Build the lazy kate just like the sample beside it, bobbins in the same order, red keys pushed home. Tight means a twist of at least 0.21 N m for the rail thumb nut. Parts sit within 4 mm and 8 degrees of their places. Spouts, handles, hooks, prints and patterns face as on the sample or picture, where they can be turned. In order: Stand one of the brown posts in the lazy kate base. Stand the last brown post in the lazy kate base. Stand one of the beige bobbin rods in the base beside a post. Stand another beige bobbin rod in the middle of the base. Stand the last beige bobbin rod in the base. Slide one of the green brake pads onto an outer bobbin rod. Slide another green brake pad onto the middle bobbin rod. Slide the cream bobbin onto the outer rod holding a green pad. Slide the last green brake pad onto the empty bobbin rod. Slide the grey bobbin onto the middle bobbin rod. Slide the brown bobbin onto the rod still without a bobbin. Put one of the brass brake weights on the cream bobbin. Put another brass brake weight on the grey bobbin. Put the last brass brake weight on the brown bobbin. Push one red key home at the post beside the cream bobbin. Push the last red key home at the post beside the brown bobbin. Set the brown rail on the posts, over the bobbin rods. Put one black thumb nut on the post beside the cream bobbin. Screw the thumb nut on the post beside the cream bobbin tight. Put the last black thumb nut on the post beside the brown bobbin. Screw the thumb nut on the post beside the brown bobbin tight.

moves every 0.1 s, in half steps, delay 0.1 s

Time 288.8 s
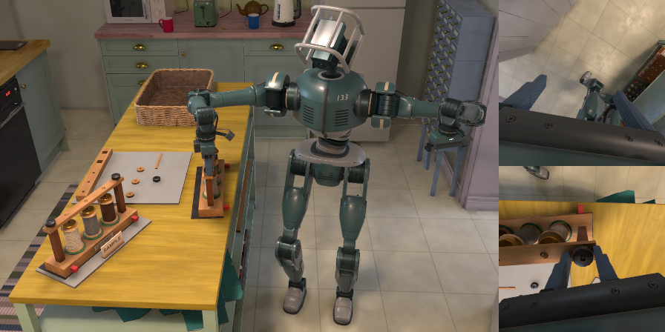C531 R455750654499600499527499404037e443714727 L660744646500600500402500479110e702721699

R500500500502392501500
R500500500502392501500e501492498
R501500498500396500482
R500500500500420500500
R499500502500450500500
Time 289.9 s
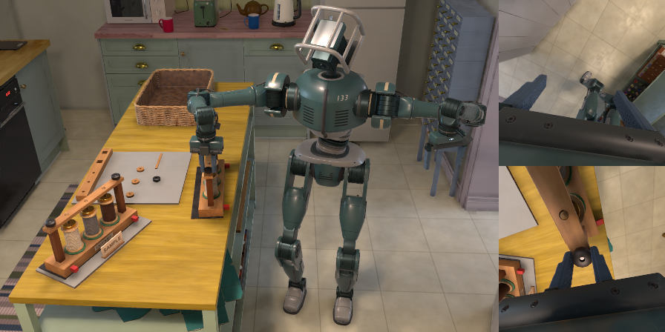C531 R455750654499600499599501487029e444714727 L660744646500600500402500479110e702721699

R499500502500546500500
R500500500500586500500
R500500500500606500500
R500500500500608500500
R499500502500608500500
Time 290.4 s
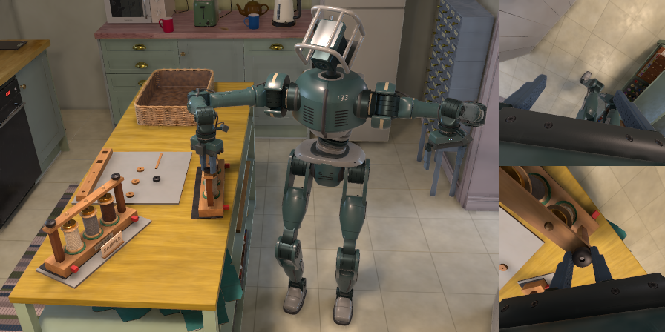C531 R455750654499600499578500437029e444714726 L660744646500600500402500479110e702721699

R499500502500608500500
R499500502500608500500e500494500
R500500500500608500500
R499500502500610500500
R499500502500610500500
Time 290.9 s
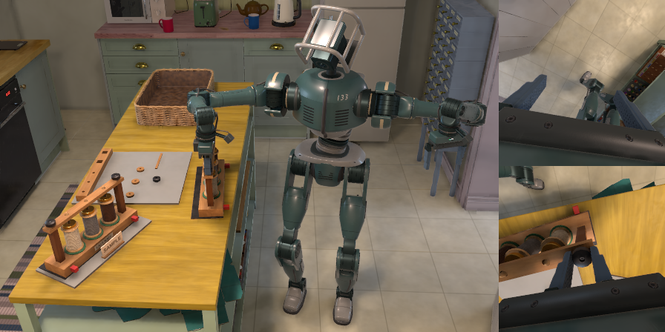C531 R455750654499600499486499401029e443714727 L660744646500600500402500479110e702721699

R499500502500608500500
R500500500500602500500
R500500500502578501500e501494503
R500500500502550501500
R499500502500538500500
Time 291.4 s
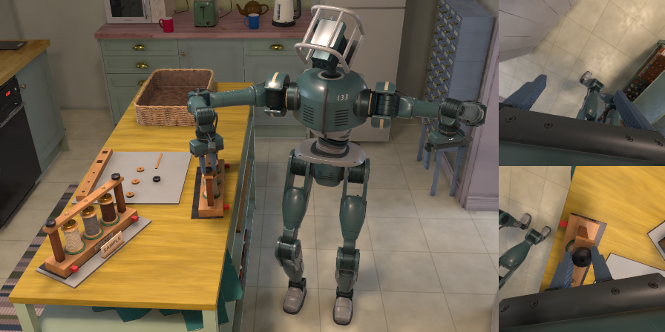C531 R455750654499600499411499454029e444714727 L660744646500600500402500479110e702721699

R499500502500536500500
R499500502502536501500
R500500500502540501500
R500500500500566500500
R500500500500594500500
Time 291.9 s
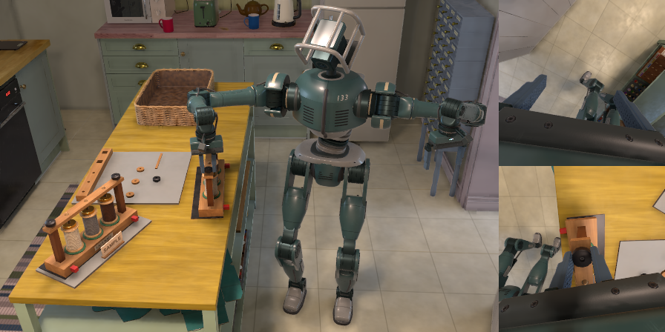C531 R455750654499600499401499489029e444714727 L660744646500600500402500479110e702721699

R500500500500606500500
R500500500500608500500
R499500502500608500500e500494500
R499500502500608500500
R500500500500608500500
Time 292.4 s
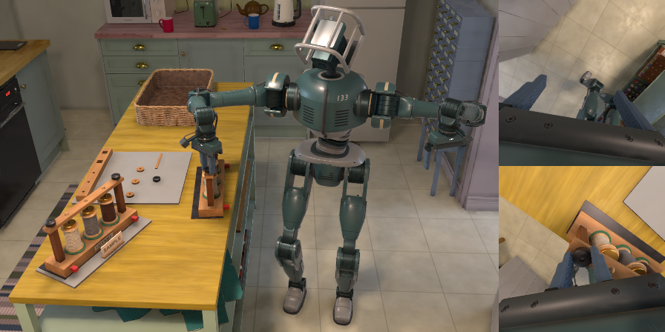C531 R455750654500600499435500576029e443714727 L660744646500600500402500479110e702721699

R500500500502608501500
R500500500502608501500
R499500502500608500500
R499500502500610500500e499494504
R500500500500604500510
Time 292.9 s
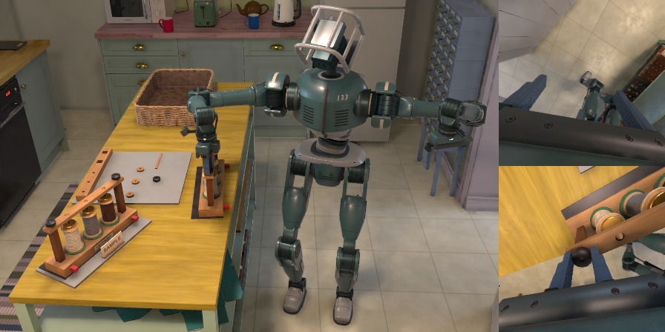C531 R455750654500600499531501595029e443714727 L660744646500600500402500479110e702721699

R500500500502580501509
R500500500502544501500
R500502500500478500500
R502502501500420500500
R500500500500396500500
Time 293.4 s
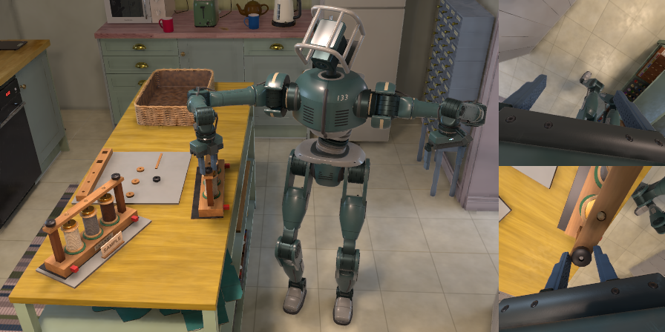C531 R455750654499600499566501575038e443713727 L660744646500600500402500479110e702721699

R500498500502392501500
R500500500502392501500
R500500500500392500500e500496500
R500500500500392500500
R500500500500390500500
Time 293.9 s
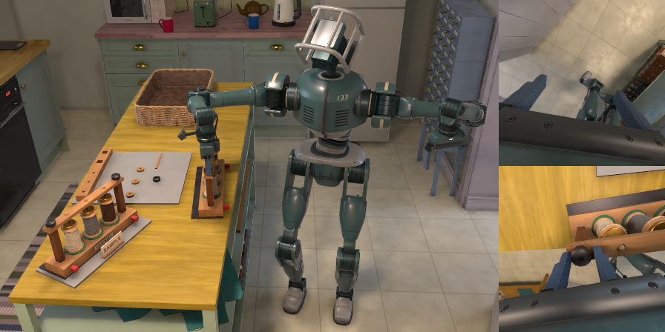C531 R455750654499600499480500598038e443713727 L660744646500600500402500479110e702721699

R500500500500392500500
R500500500502392501500
R500500500502392501500
R500500500500394500500
R500500500500392500500e500496500
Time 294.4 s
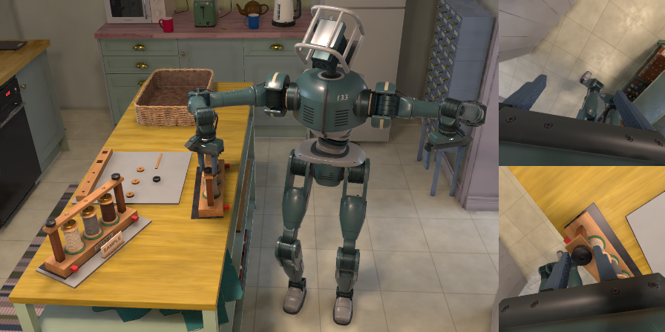C531 R455750654499600500405499532038e444714726 L660744646500600500402500479110e702721699

R500500500500392500500
R500500500500392500500
R500500500502392501500
R500500500502390501500
R500500500501392498500
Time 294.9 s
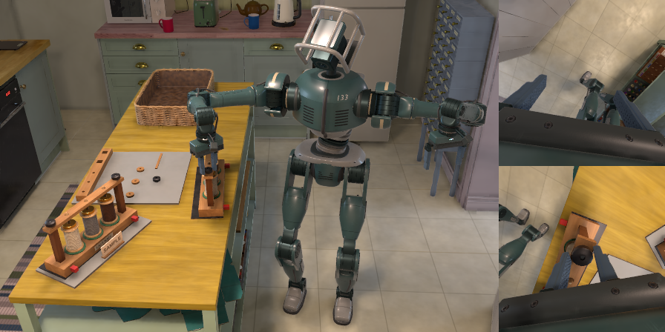C531 R455750654499600500424499435038e444714726 L660744646500600500402500479110e702721699

R500500500501392498500e500498500
R500500500500392500500
R500500500500392500500
R500500500500392500500
R500500500500392500500
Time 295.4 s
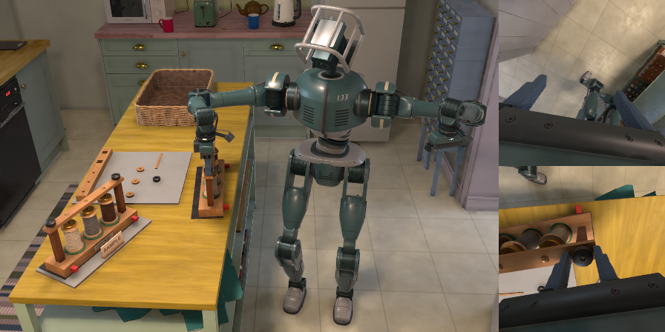C531 R455750654499600499518500402038e443714726 L660744646500600500402500479110e702721699

R500500500502392501500e501492498
R500500500502392501500
R500498500500396500482
R500500500500420500500
R500502500500448500500
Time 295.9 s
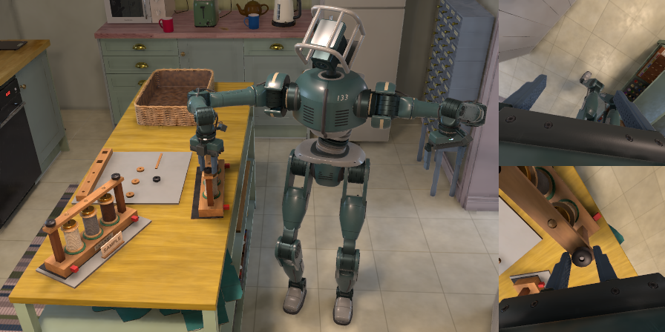C531 R455750654499600499596501470031e443714727 L660744646500600500402500479110e702721699

R500502500500474500500
hold
hold
R500502500500548500500
R500502500500594500500
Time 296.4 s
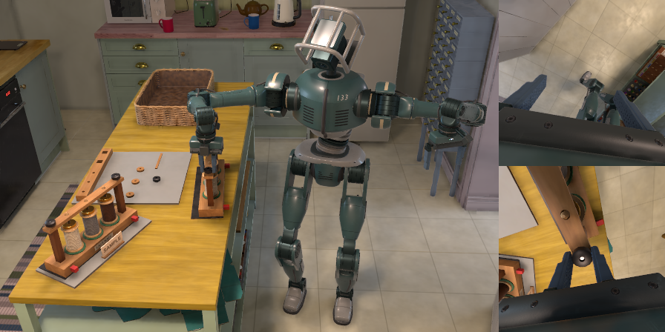C531 R455750654499600499599501487030e443714727 L660744646500600500402500479110e702721699

R500502500500608500500
R500502500500608500500
R500502500500608500500
R500502500500608500500e499494504
R500502500500608500500
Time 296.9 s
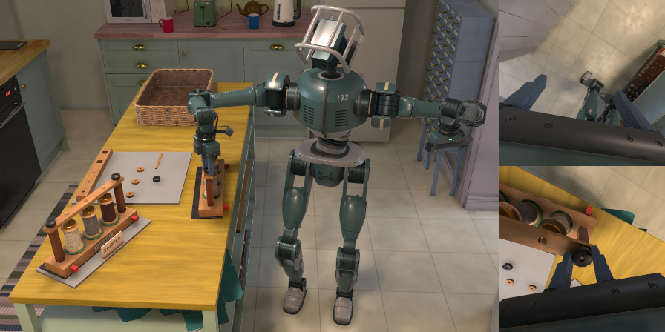C531 R455750654499600499546500411030e444715726 L660744646500600500402500479110e702721699

R499502502500608500500
R499502502500610500500
R499502502500610500500
R499502502500608500500
R499502502500608500500
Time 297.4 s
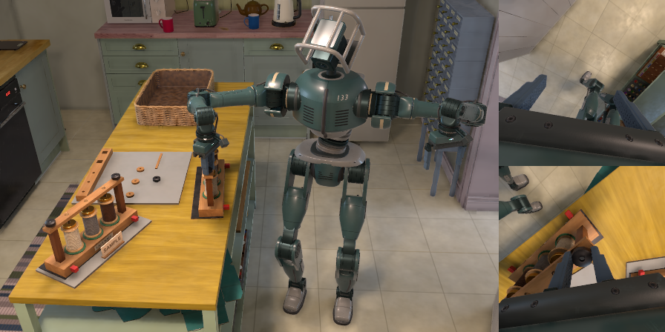C531 R455750654499600499446499416030e443714727 L660744646500600500402500479110e702721699

R499502502502610501500
R500502500502608501500e501492498
R500502500500608500500
R500502500500608500500
R500502500500610500500
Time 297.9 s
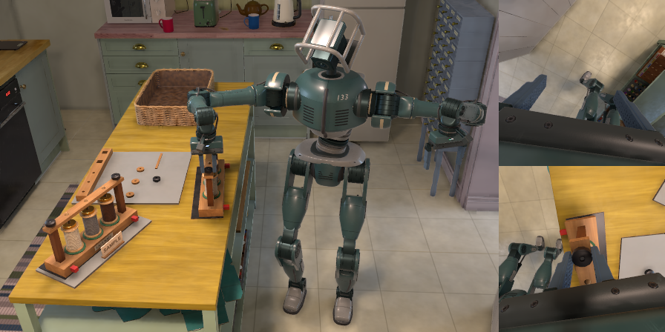C531 R455750654499600499400499503030e443713727 L660744646500600500402500479110e702721699

R500502500500604500500
R499502502500578500500
R499502502500550500500
R500502500500538500500
R500502500502536501500
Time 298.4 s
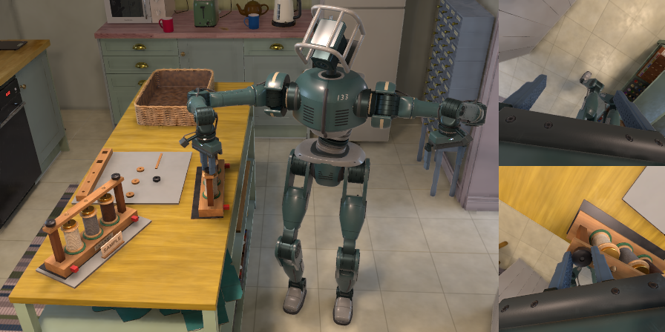C531 R455750654500600499436500577030e443714727 L660744646500600500402500479110e702721699

R500502500502536501500
R499502502500540500500
R499502502500566500500e499492504
R499502502500594500500
R497502501500606500500
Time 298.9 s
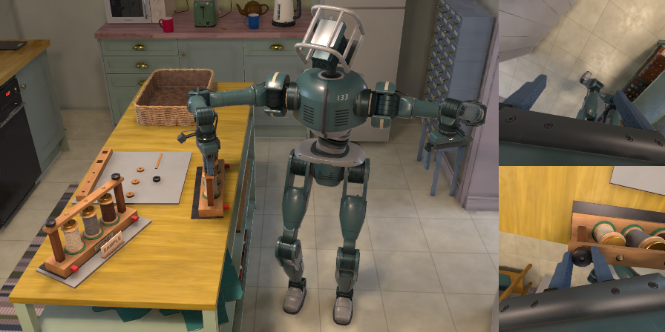C531 R455750654500600499482501598030e443713727 L660744646500600500402500479110e702721699

R500502500502608501500
R500502500502608501500
R500502500500604500510
R499502502501580498507
R500502500501544498500
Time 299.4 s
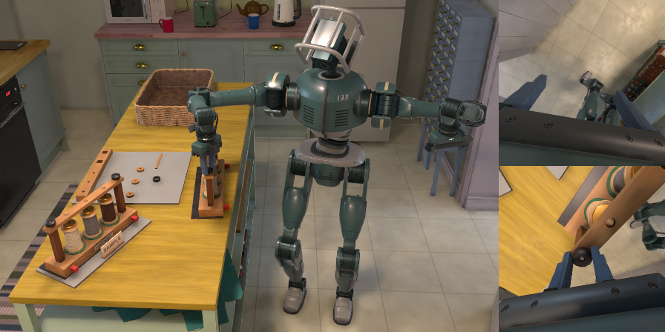C531 R455750654499600499567502574032e443713727 L660744646500600500402500479110e702721699

R500498500500480500500
R500498500500422500500
R500500500500398500500
R500500500500392500500e500496500
R500500500502392501500
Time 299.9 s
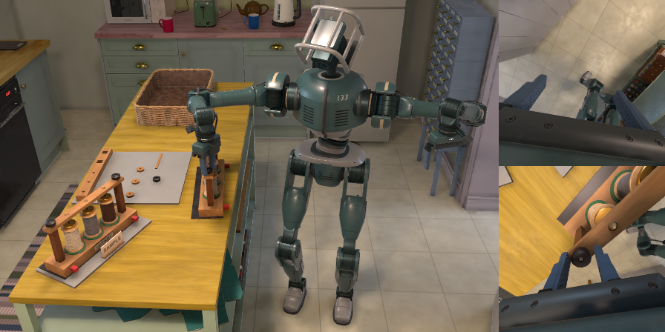C531 R455751655500600499542501591037e443714727 L660744646500600500402500479110e702721699

R500500500499394502500
R501500498500394500500
R500500500500392500500
R500500500500394500500
R500500500500394500500
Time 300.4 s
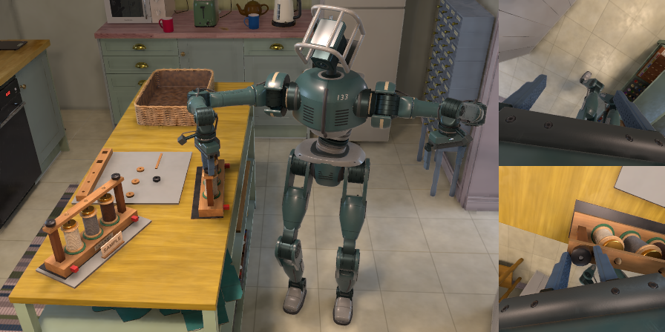C531 R455751654500600499444500583037e443714727 L660744646500600500402500479110e702721699

R500500500502392501500e501494498
R500500500502398501482
R500498500500420500500
R500500500500448500500
R500500500500476500500
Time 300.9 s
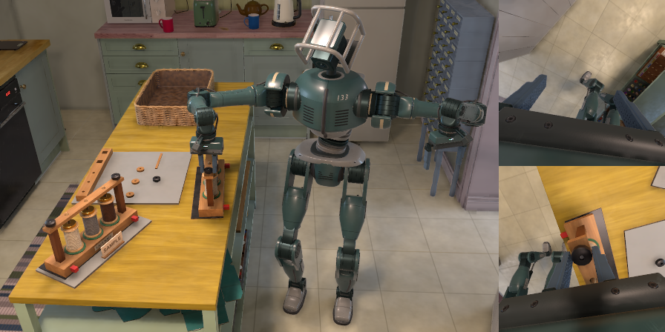C531 R455750654499600500400499504031e444714726 L660744646500600500402500479110e702721699

R500500500500492500500
hold
hold
hold
hold
R500500500500546500500
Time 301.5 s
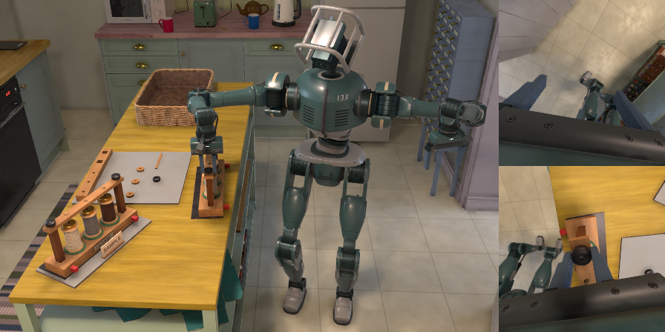C531 R455750654499600500400499492030e444714726 L660744646500600500402500479110e702721699

R500500500500592500500
R500500500500606500500
R500500500500608500500
R500500500500496500500
hold
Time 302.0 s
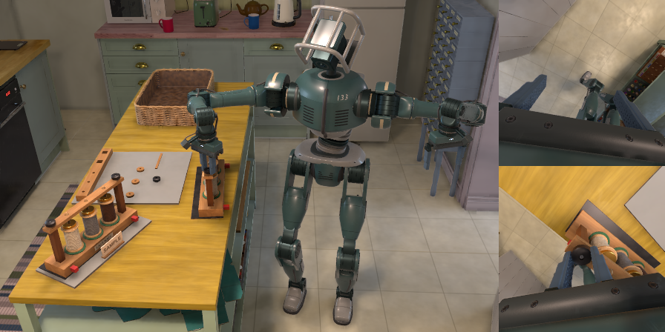C531 R455751654500600500421500561029e444714726 L660744646500600500402500479110e702721699

hold
hold
hold
R500500500500506500500
R500500500500514500500
R500500500500512500500
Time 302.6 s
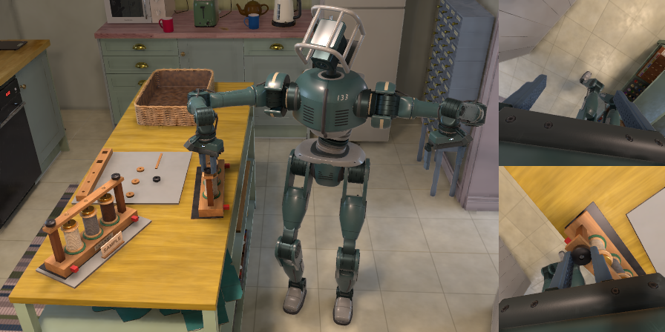C531 R455751654500600500411500546029e444714726 L660744646500600500402500479110e702721699

hold
hold
R500500500500502500515
hold
hold
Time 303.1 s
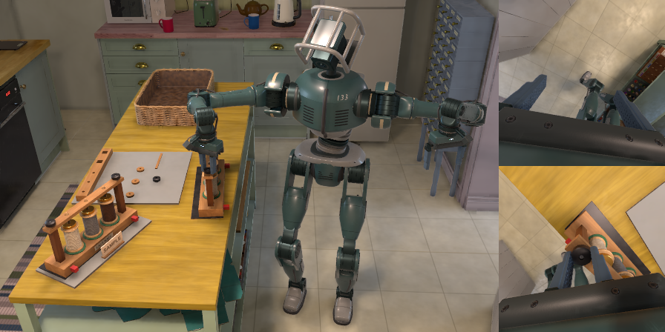C531 R455751654500600500413500550036e444715726 L660744646500600500402500479110e702721699

hold
R500496500
R500476500
R498454503
R487454513500496500500
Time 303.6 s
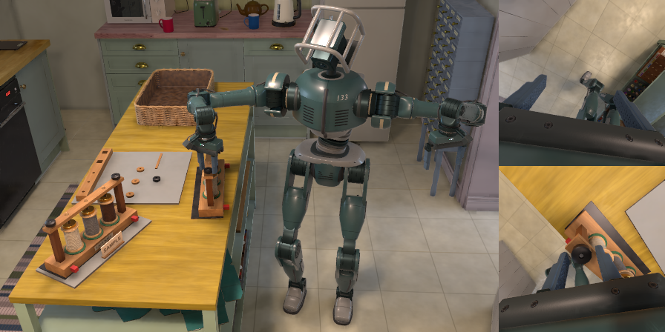C531 R455747654500600500414500551044e444713726 L660744646500600500402500479110e702721699

R472468525500492500500
R451486545500484500500
R434502560500474500500
R425518566500468500500
R424526567500466500500
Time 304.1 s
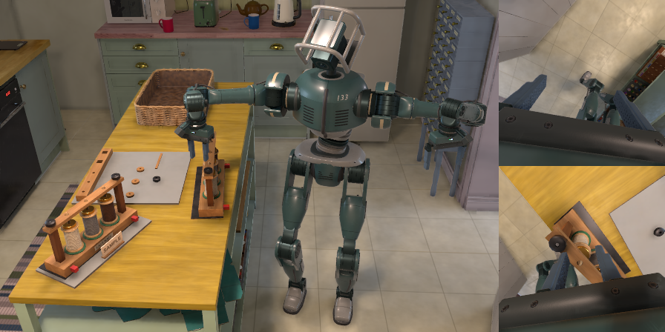C531 R445741664500600500408500539044e441713734 L660744646500600500402500479110e702721699

R423532569500466500500
R423536569500466500500
R424540567500466500500
R425542566502466501500
R428546565500464500500
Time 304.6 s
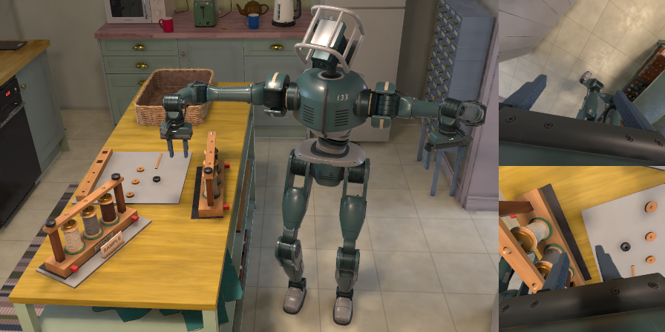C531 R422752685500600500400500505044e439717756 L660744646500600500402500479110e702721699

R428550565500464500500
R430554562500466500500
R433556559500466500500
R440560554499466502500
R450560546501470503500
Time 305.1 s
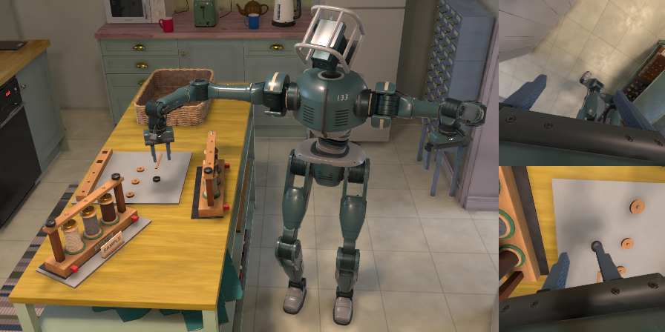C531 R402767702500600500404500471044e441719767 L660744646500600500402500479110e702721699

R466552530502476501500
R479542517500482500500
R491524506
hold
hold
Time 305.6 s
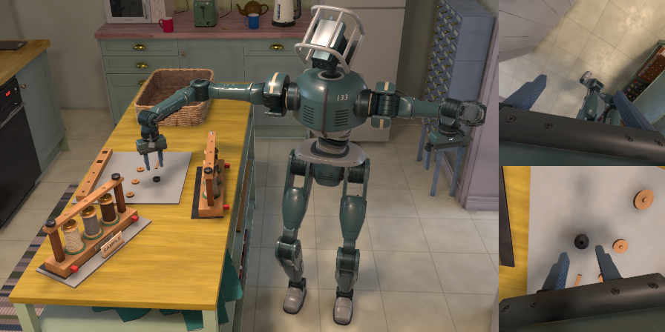C531 R395778708500600500410500456044e441720768 L660744646500600500402500479110e702721699

hold
R500500500
R500504500
R502520501
R502536501
R500548500
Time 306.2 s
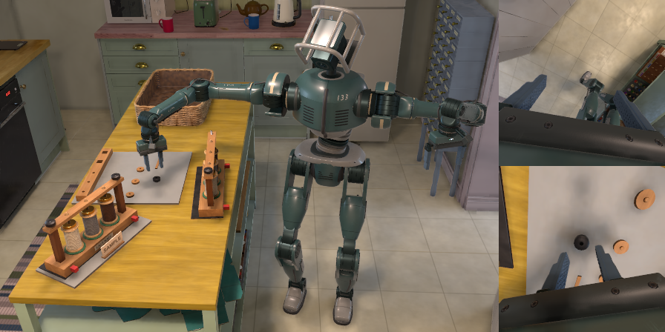C531 R395780708500600500410500456044e441720768 L660744646500600500402500479110e702721699

R500552500
R500546500
R500532500
R500518500
hold
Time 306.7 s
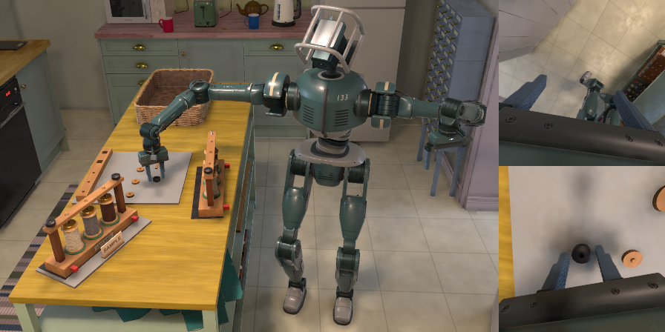C531 R395792708500600500410500456044e441721767 L660744646500600500402500479110e702721699

hold
hold
R500498500500500500473
hold
hold
